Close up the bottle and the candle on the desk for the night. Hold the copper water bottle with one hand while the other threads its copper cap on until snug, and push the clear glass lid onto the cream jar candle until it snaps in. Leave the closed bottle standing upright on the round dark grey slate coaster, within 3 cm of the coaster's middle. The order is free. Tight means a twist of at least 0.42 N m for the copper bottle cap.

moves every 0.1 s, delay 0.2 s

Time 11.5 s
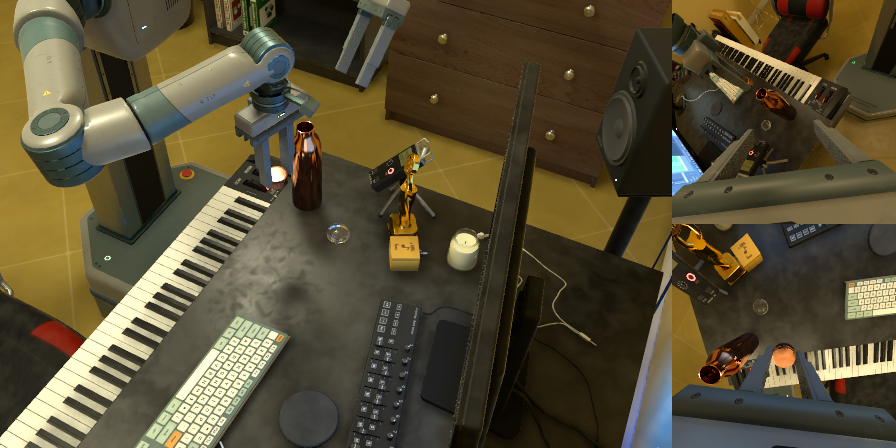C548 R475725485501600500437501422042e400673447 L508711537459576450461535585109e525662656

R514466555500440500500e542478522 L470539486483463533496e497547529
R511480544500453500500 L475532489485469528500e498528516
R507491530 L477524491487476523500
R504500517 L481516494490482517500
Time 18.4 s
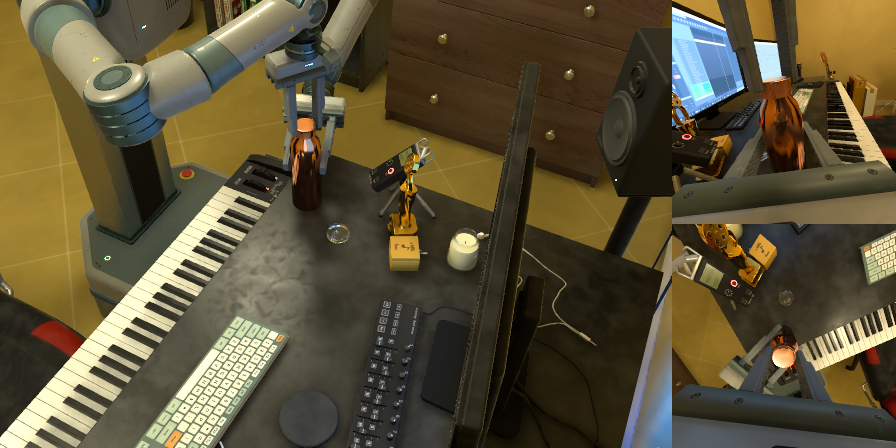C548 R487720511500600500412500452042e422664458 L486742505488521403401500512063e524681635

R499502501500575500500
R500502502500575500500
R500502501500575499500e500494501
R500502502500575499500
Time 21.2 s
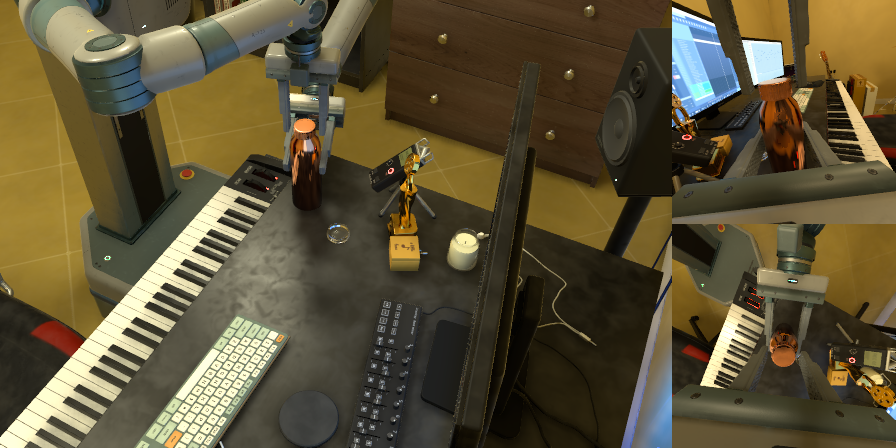C548 R487721511500600496599499486059e420651460 L486742505488522403401500512062e524680634

R500500499470488502500
R500499500474489501500
R500499500481492501500
R500498500489495501500
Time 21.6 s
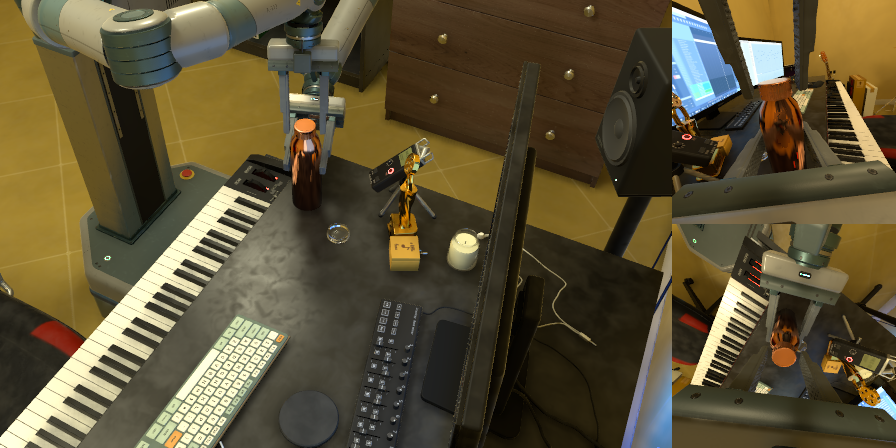C548 R487722511501595469600499498059e429646468 L486742505488521403401500512062e524681635

R499499500494498501460
R499499500498499500460
R499499500499500500460
R499499500500500500490
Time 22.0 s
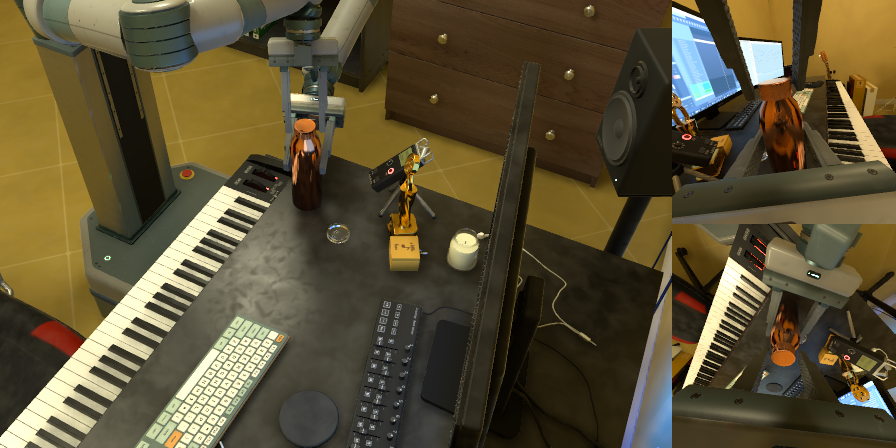C548 R487722511502590457600500504054e435643474 L486742505488521403401500512062e524680634

R499499500500500500490 L498499501500500500540
R499499500500500500490 L498499501500500500540
L498499501500500500540
L499499500500500500515
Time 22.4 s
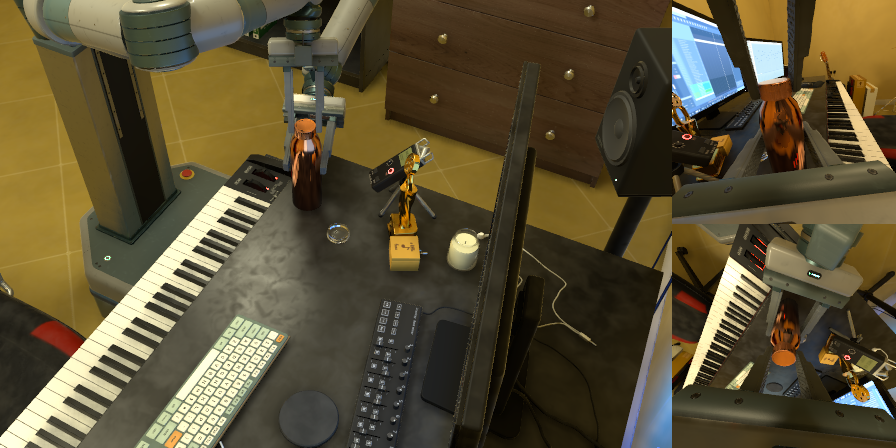C548 R487722510502590456600500504042e435643474 L486742505488521403401500512080e524681635

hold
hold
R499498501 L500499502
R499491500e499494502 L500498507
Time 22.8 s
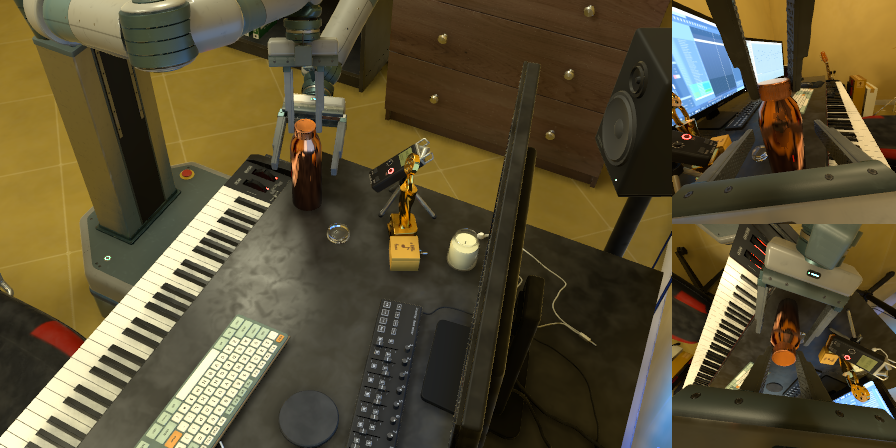C548 R487722510502590457600500504042e435643474 L486742505488521403401500512110e524681634

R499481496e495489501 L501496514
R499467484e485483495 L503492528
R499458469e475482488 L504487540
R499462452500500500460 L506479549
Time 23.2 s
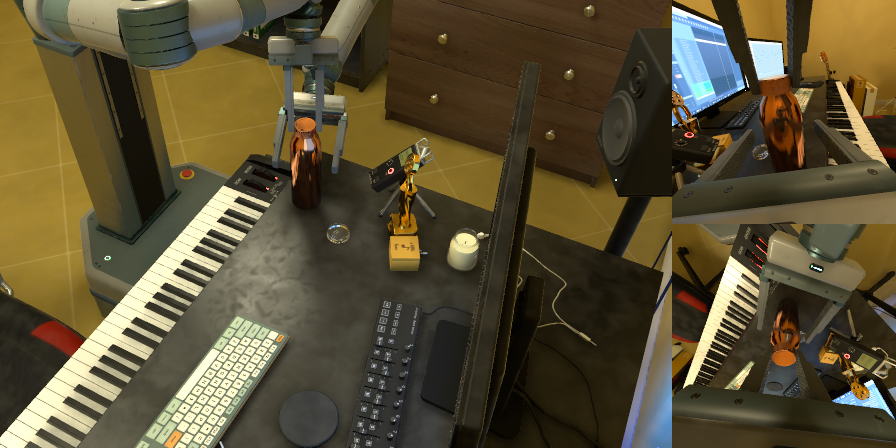C548 R487719510502590457600500504043e435642474 L487742507488521403401500512110e525680636

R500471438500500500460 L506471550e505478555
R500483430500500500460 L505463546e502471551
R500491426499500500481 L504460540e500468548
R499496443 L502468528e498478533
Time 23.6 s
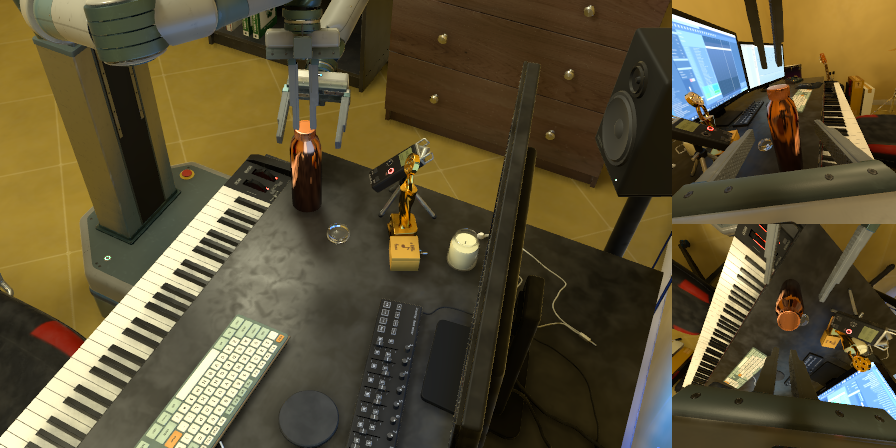C548 R488709498502590457600500504019e426637469 L488737519489521403401500512110e526676649

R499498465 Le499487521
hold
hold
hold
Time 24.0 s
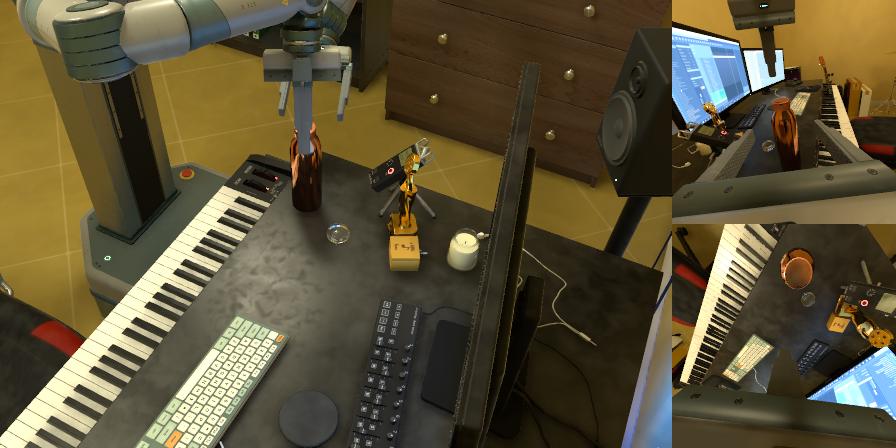C548 R488707479502590457600500504000e416639462 L489726530488521403401500512110e526667661

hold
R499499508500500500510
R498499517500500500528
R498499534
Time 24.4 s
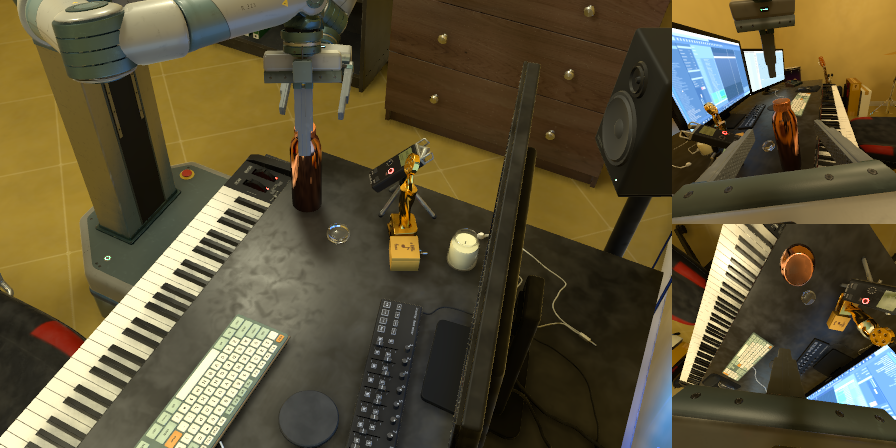C548 R488707478502590456600500504000e416639462 L489726530488521403401500512110e526667662

R498499548500500500527
R498499560
R498501566500500500518e534491528
R497506567
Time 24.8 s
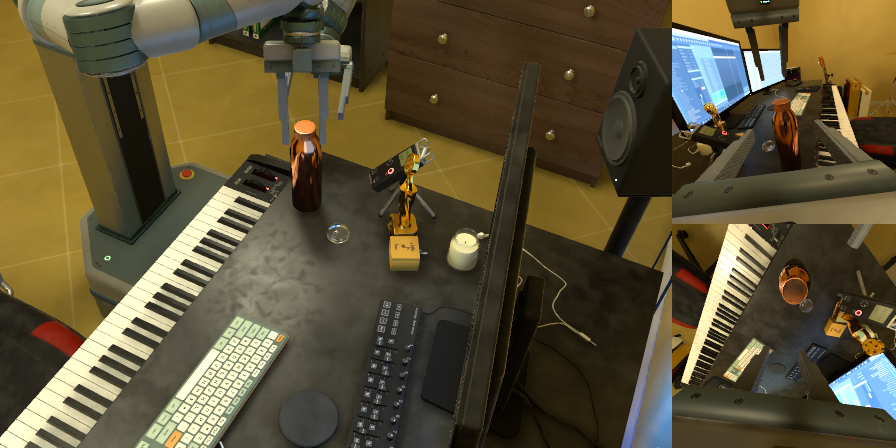C548 R488707488502590456600500504054e419638464 L489726530488521403401500512110e526667661

R497510564e534489533
R497514550e527488530
R497516533e519491522
R498512517
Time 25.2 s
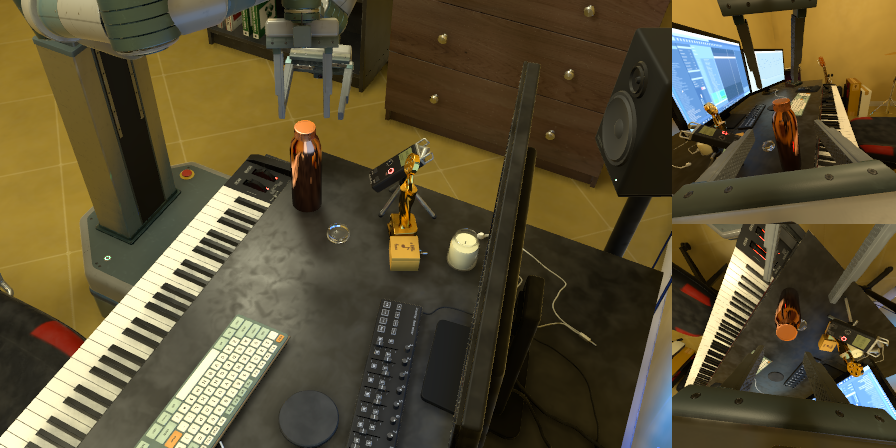C548 R487709508502590456600500504072e429635473 L489726530488521403401500512110e526667661

R498507507
hold
hold
hold
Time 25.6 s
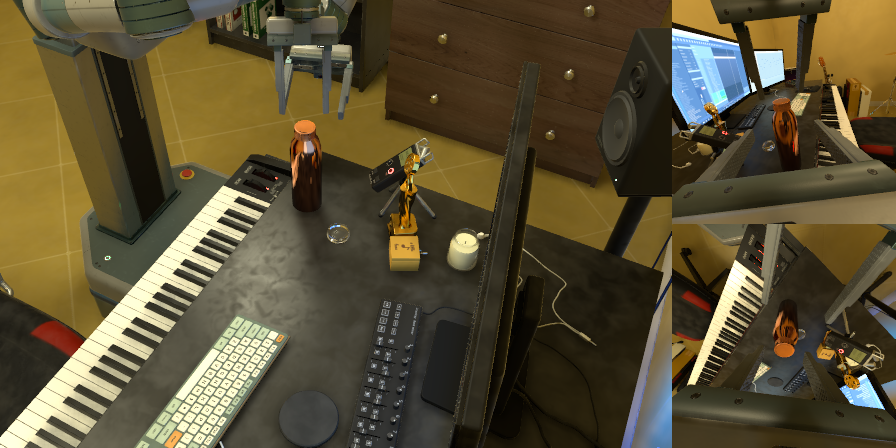C548 R487713514502590456600500504072e434632479 L489726530488521403401500512110e526667661

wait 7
R499499499
hold
hold
hold
hold
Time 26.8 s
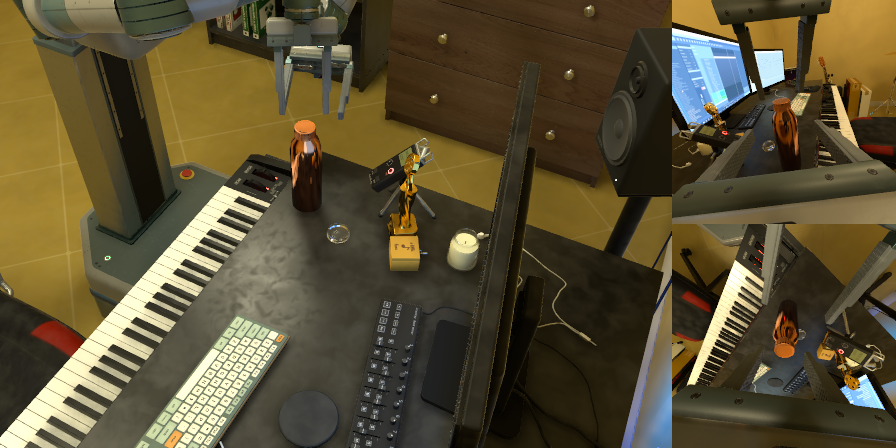C548 R487713514502590456600500504072e434633479 L489726530488521403401500512110e526667661

R499505498
R499512495
R499520492
R500523490
R500521490
R500517492
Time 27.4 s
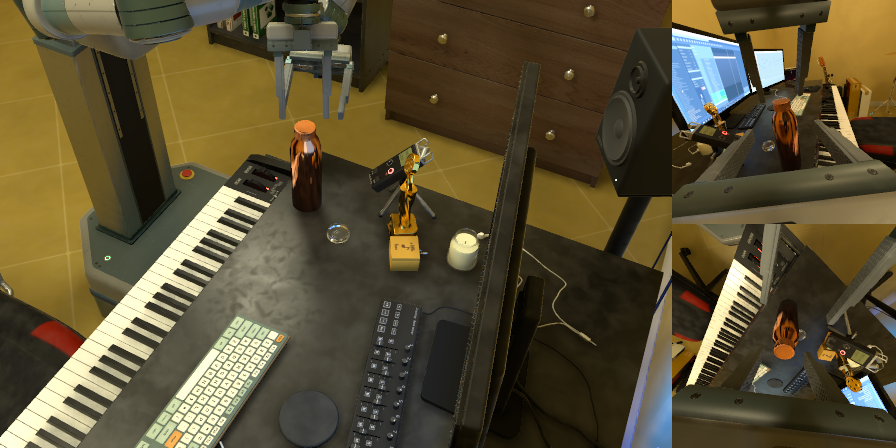C548 R487715513502590456600500504072e434634478 L489726530488521403401500512110e526667661

R499510495
R499506497
hold
hold
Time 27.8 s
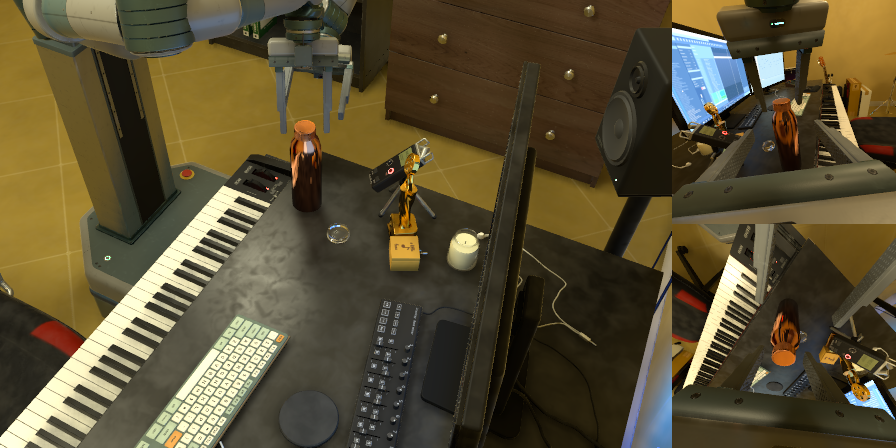C548 R487721510502590456600500504072e434638476 L489726530488521403401500512110e526667661

hold
R499499500500500499460
R499499501500500499460
R499499501500500499460
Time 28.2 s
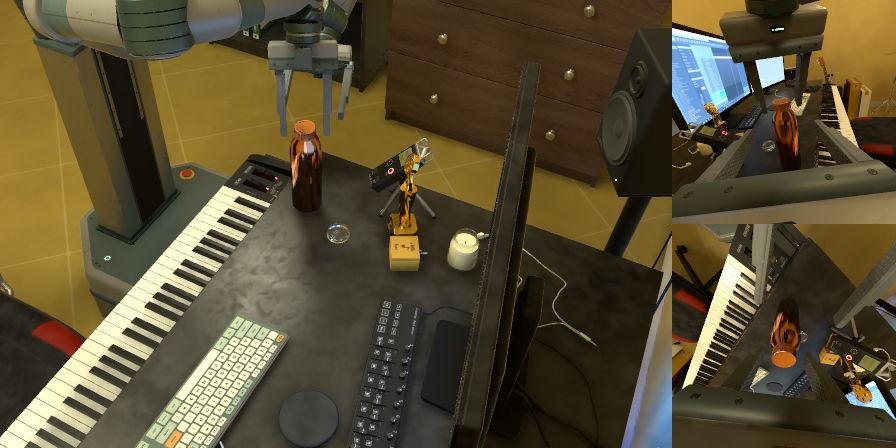C548 R487722509502590456600500504072e434639475 L489726530488521403401500512110e526667661

R499499501500500500490
R499497500500500500490
R499490499500500500490
R499481496
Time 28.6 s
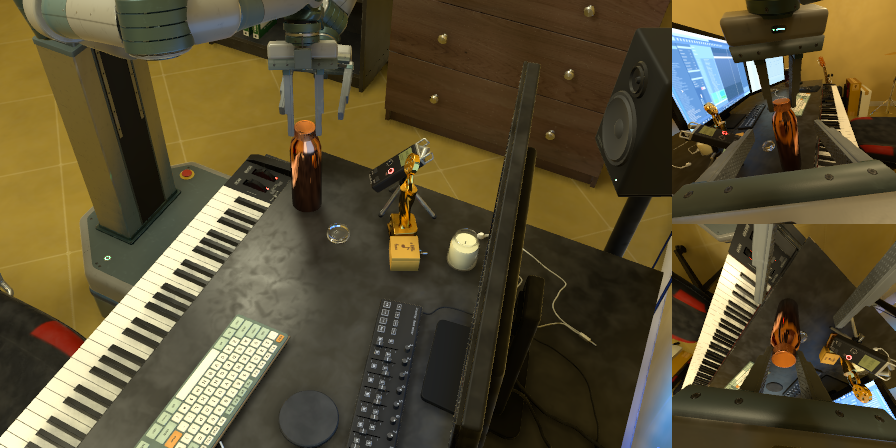C548 R487723509502590456600500504042e434639475 L489726530488521403401500512110e526667661

R499467484
R499459469e474482488
R499460452e466486480
R499468439e463493476
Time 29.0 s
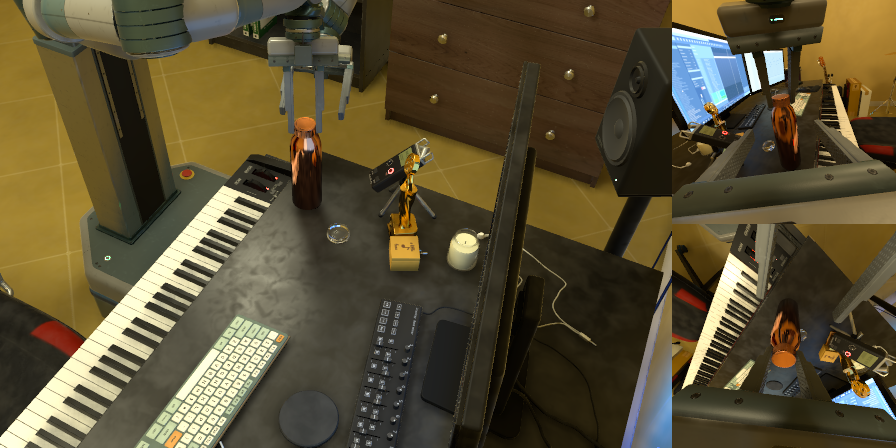C548 R487719508502590456600500504042e432637475 L490726530488521403401500512110e526667661

R499479430e463502473
R500489426e465508473
R500494425e468512475
R500497425e470513477
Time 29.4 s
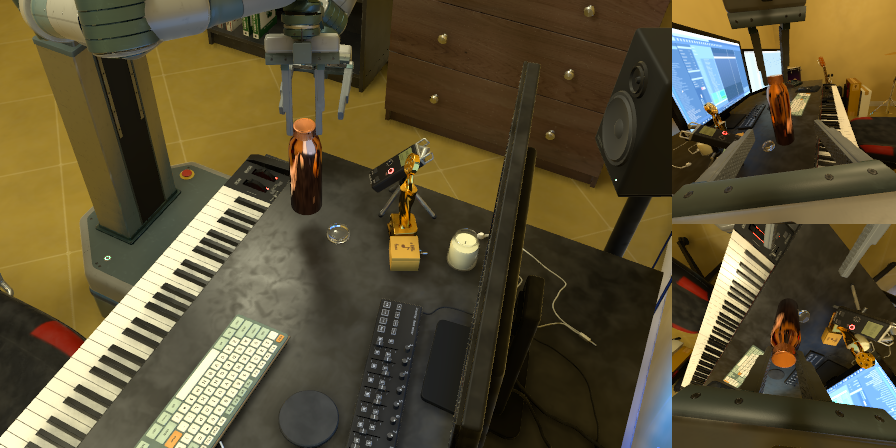C548 R488709492502590457600500504042e421634468 L489726530488521403401500512110e526667662

R500498425e473513480
R500498425e476512483
R500498425
R500498425
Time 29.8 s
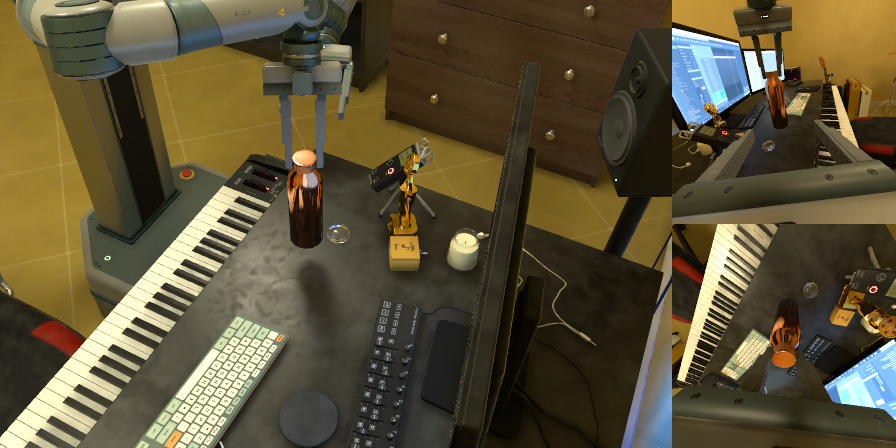C548 R489708468502590457600500504042e411637460 L489726530488521403401500512110e526667662

R500498425
R500498425e490514491
R500497425e495512494
R501497426e500512496
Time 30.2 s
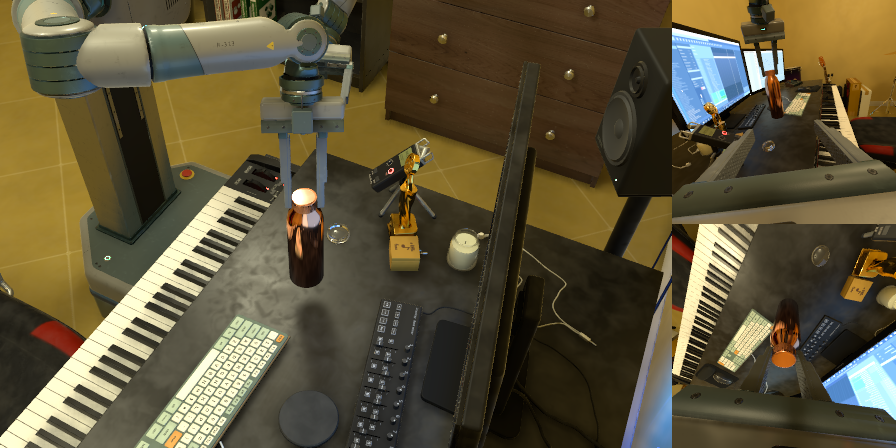C548 R489708448502590457600500504042e405642455 L489726530488521403401500512110e526667661

R501497426e505512498
R501498426e510512500
R501498426e516514502
R501500426e523516505
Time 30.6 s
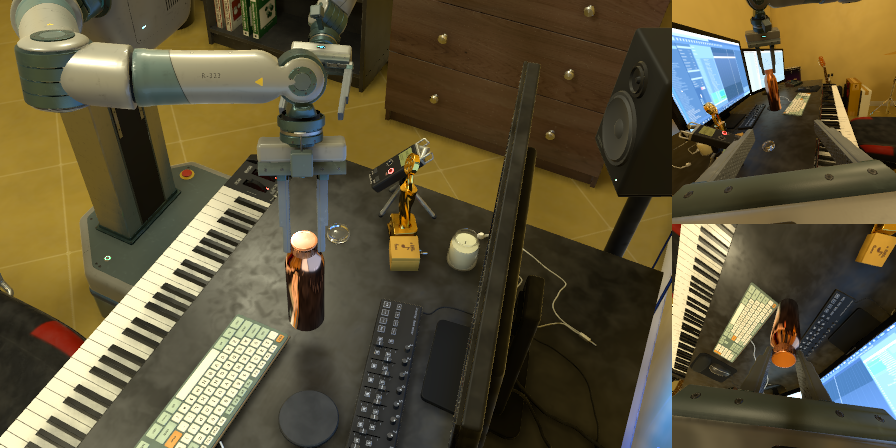C548 R490709422502590457600500504042e403645453 L489726530488521403401500512110e526667661

R501503428e530518508
R501508432
R501512447
R501514464
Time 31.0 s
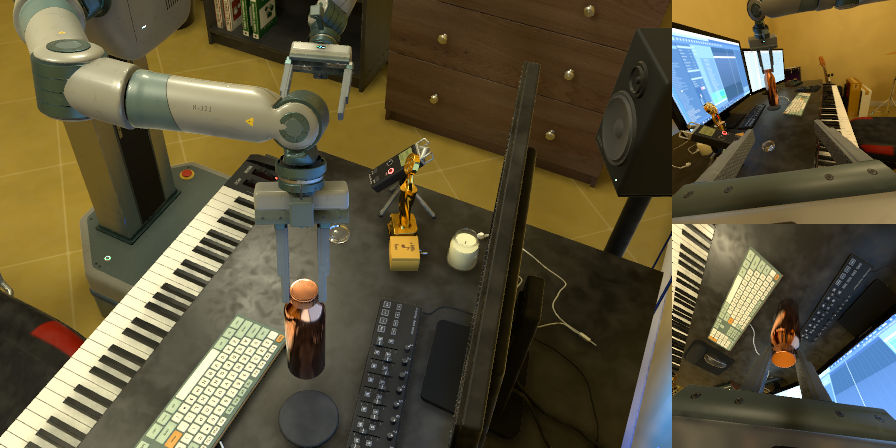C548 R491709401502590457600500504042e408650454 L489726530488521403401500512110e526667661

R501511482
hold
hold
hold
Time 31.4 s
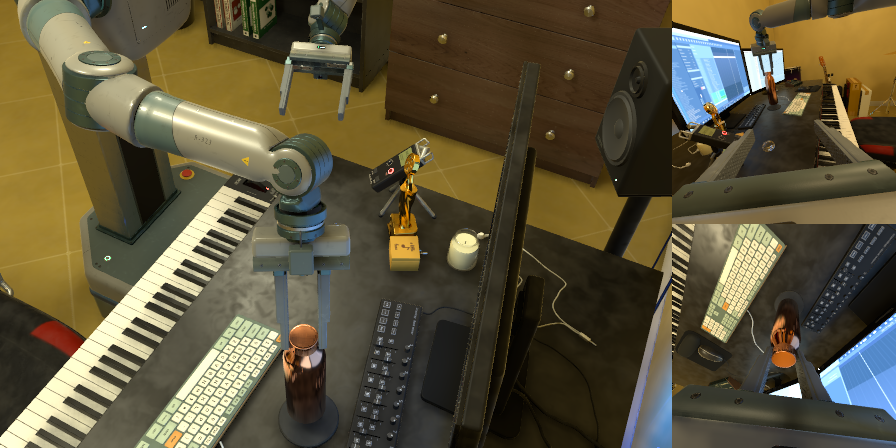C548 R491715383502590457600500504042e415655456 L489726529488521403401500512110e526667661

hold
hold
hold
hold
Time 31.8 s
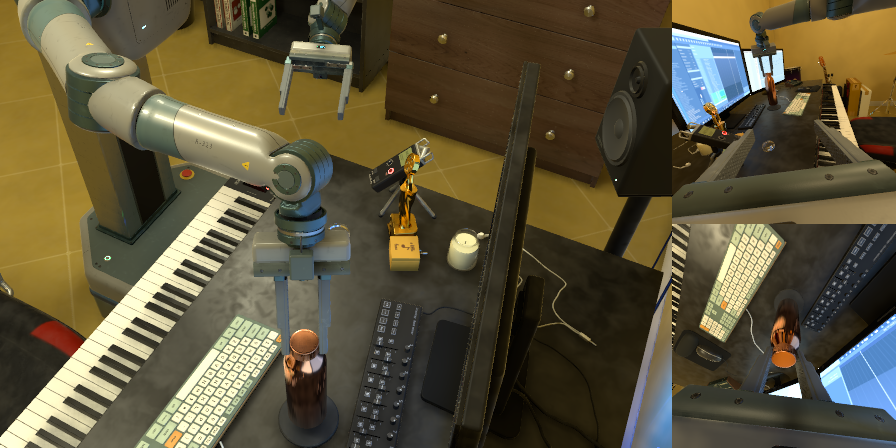C548 R491715383502590456600500504042e416656456 L489726530488521403401500512110e526667661

R500496504
R500495505
hold
hold
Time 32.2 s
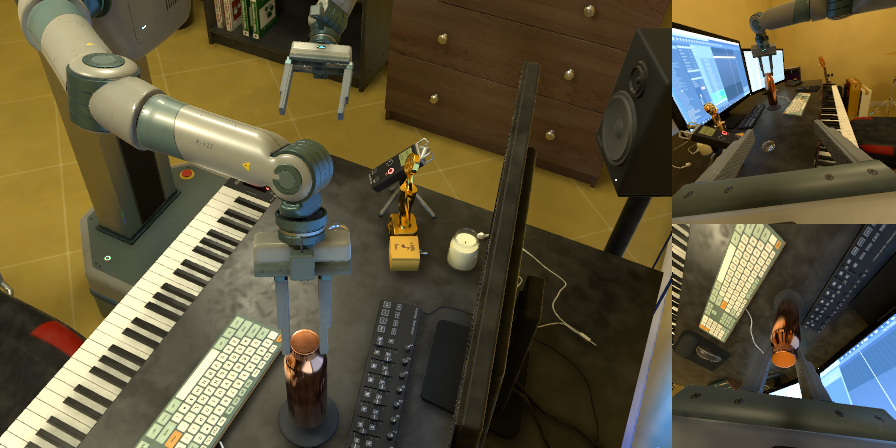C548 R491715383502590456600500504042e416656456 L489726530488521403401500512110e526667662

hold
R499497503
R499501503
R499505503
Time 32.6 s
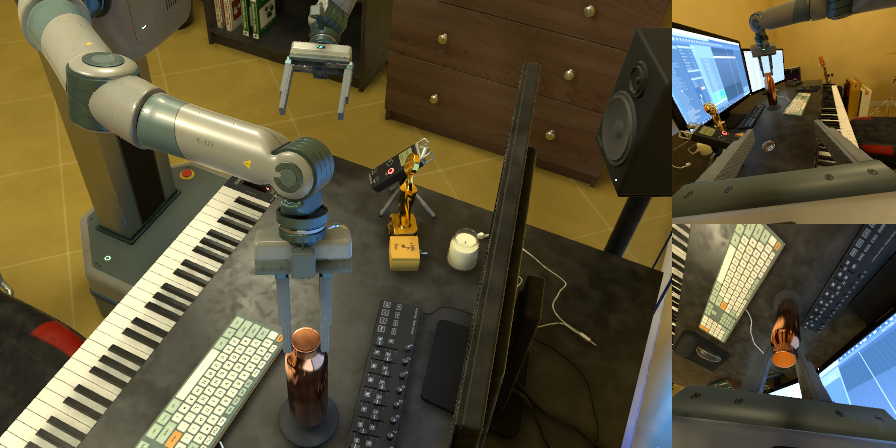C548 R492715383502590456600500504042e416656456 L489726530488521403401500512110e526667661

R499509502
R499511502
R499510502
R499507502
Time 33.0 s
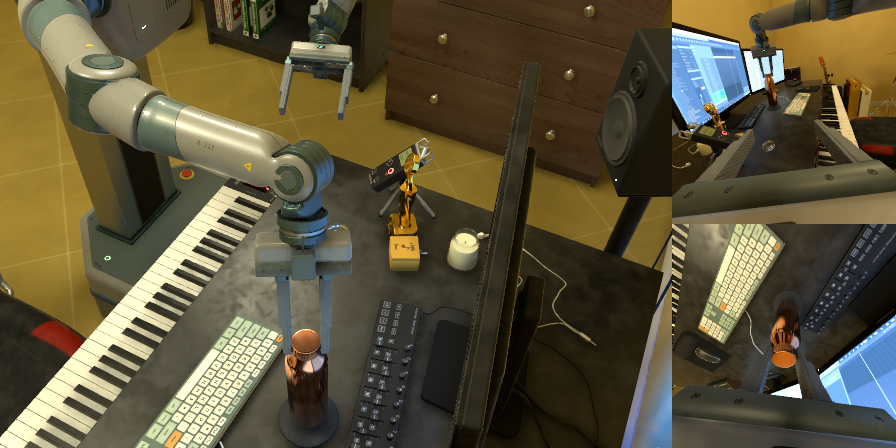C548 R492716384502590456600500504042e416657456 L489726530488521403401500512110e526667661

R499503502
hold
hold
hold
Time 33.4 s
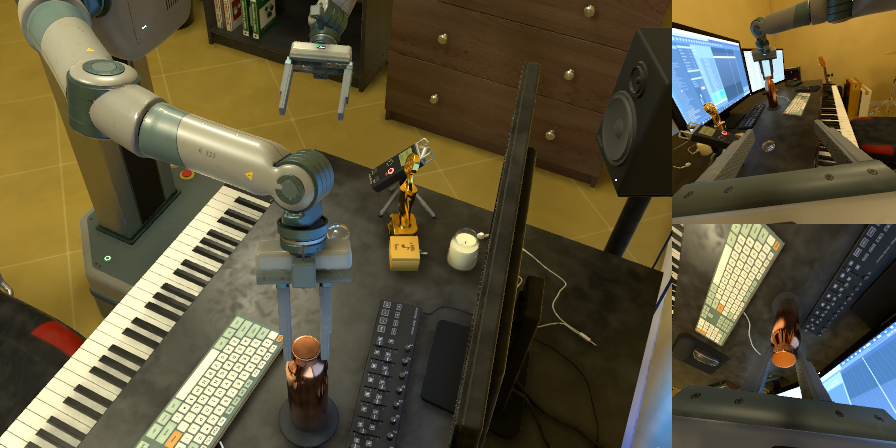C548 R492720383502590456600500504042e415659455 L489726530488521403401500512110e526667661

R499500502500500500538
hold
hold
hold
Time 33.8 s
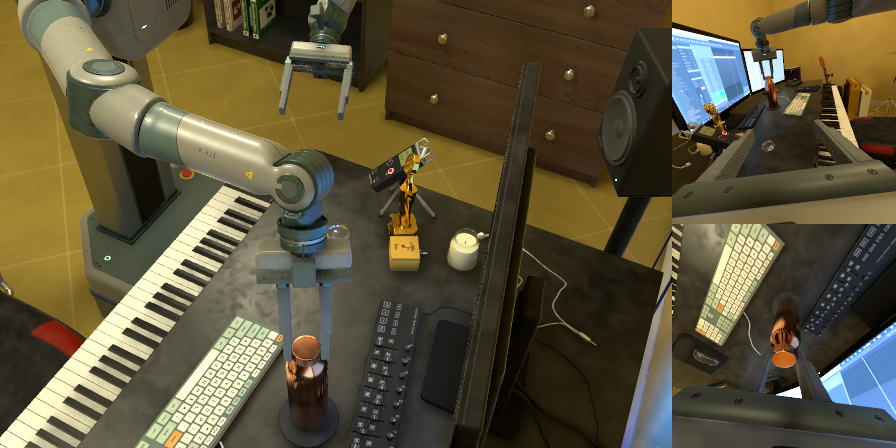C548 R492720384502590456600500504042e415659455 L489726530488521403401500512110e526667661

R499498503
R499494510503501499500
R499491519507503497500
R500495538514507494500
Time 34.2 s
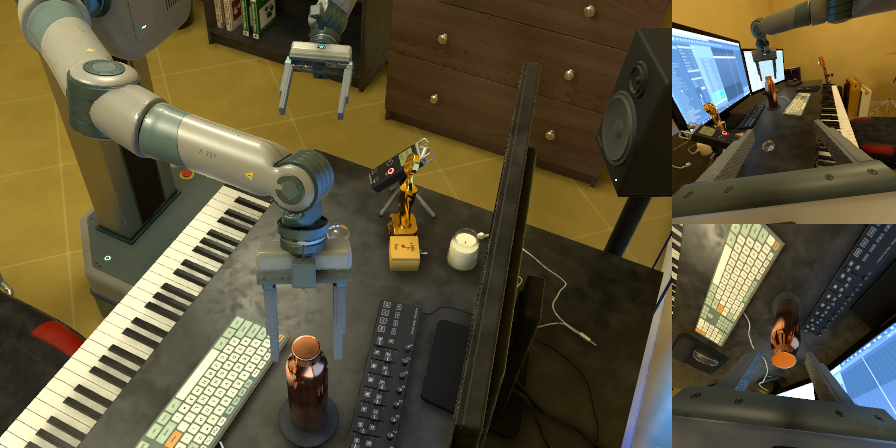C548 R492721384502590456600500504080e415659455 L489726530488521403401500512110e526667661

R500503555520511492500e490497495
R501515569526514490500e484502492
R502524576529515490497
R503530578529515490500
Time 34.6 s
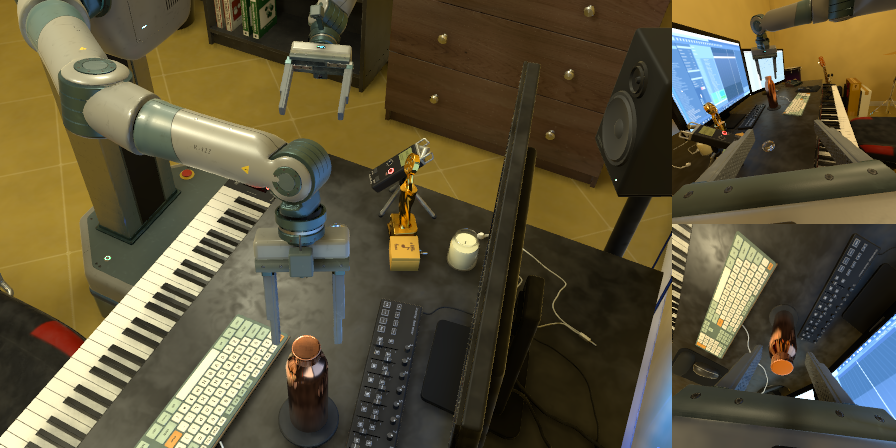C548 R492720392504594466600495498080e413657454 L489726530488521403401500512110e526667661

R503533578529514490500
R503534577528514490500
R503534578527514490500e474527487
R504534578527514490500e472527489
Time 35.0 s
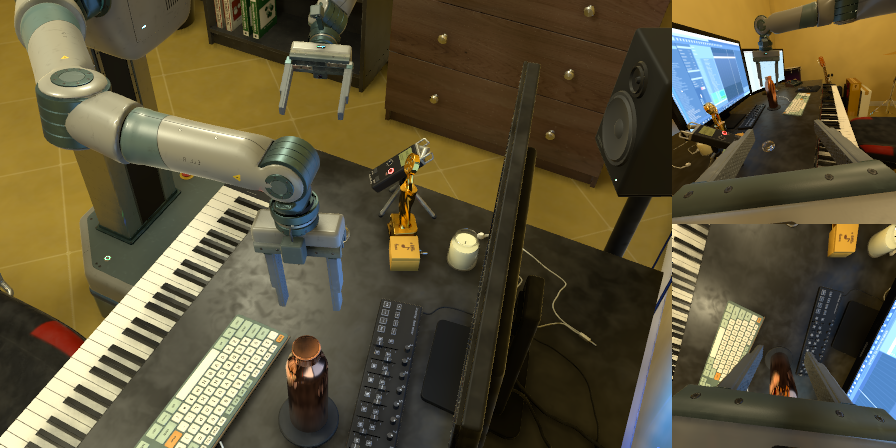C548 R493728415511599493597488481077e405661450 L489726530488521403401500512110e526667662

R504533578527514490500
R504533577527514490500
R505532576528514490497
R505532576529515490500
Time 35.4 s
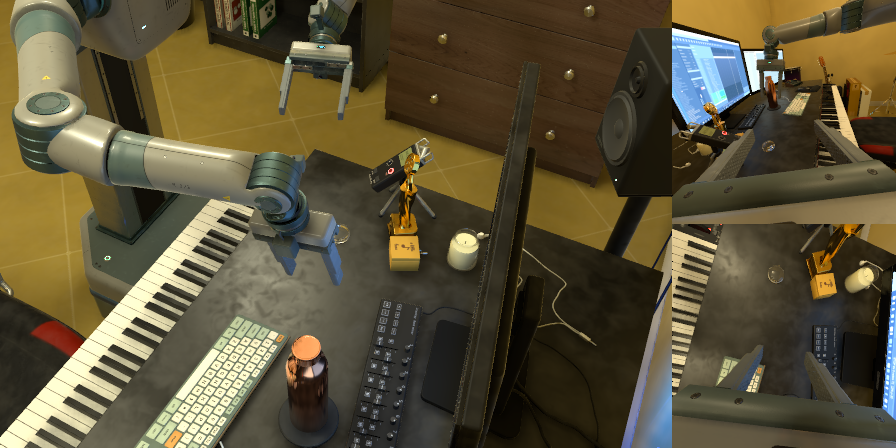C548 R494739438522596518592486463077e396668446 L489726530488521403401500512110e526667662

R507532575530515489500
R509532572529515489500e479540498
R511532567526514490500e485538500
R511527555521511492500
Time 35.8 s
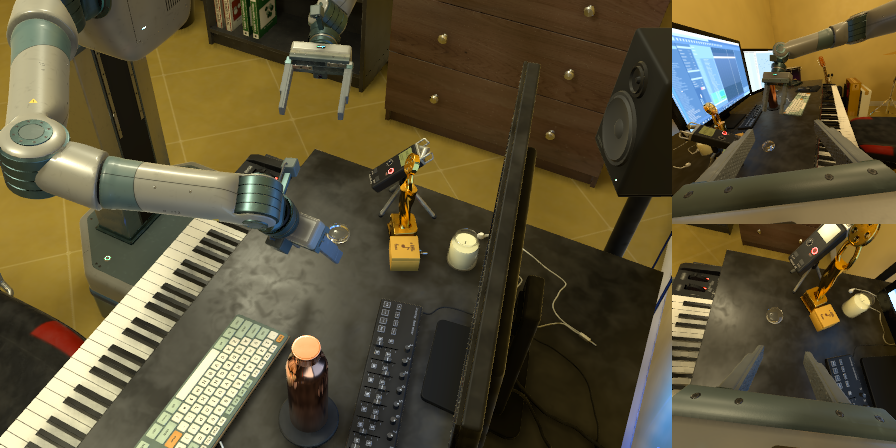C548 R495749460535585540584491446074e387679443 L489726530488521403401500512110e526667662

R510523541515508494500
R508514524
hold
R502502506502501499500
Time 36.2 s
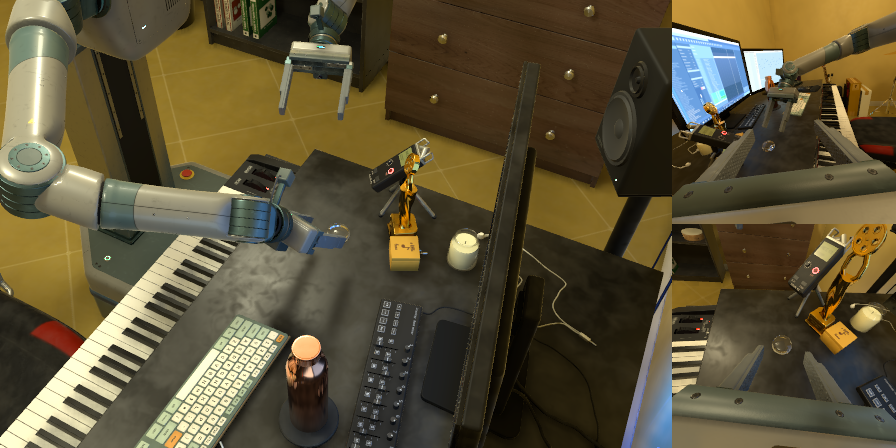C548 R498758478548570554576498435074e383689443 L489726530488521403401500512110e526667662

R500500503
hold
hold
hold
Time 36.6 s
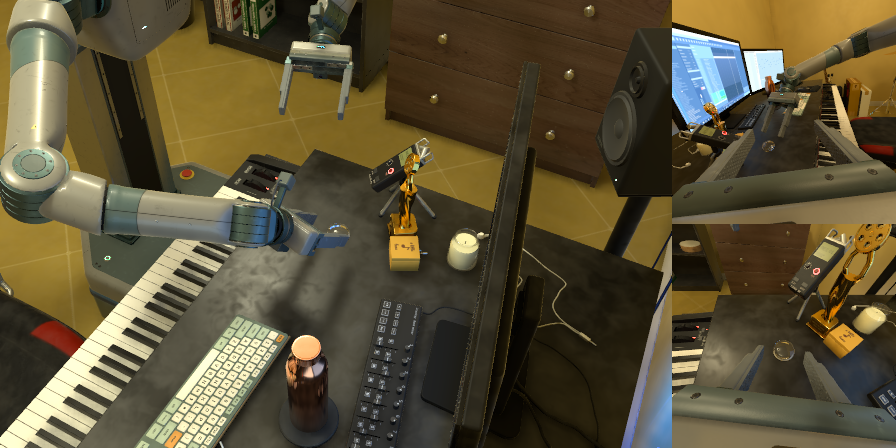C548 R499760481550567555574500433074e383692444 L489726530488521403401500512110e526667661

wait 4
R500499500
hold
hold
hold
R503504504
R506509508
